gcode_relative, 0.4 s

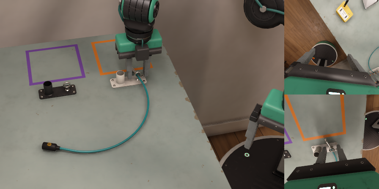R 274 -505 26, 0 0 -100, -71 70 0, 34. L 494 -83 199, 0 0 -100, 0 -100 0, 110. Camera 1044 -74 812, -63 -34 -70, -50 86 4

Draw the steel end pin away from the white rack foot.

T1 G91 G1 X-9.4 Y-8.9 Z-0.5
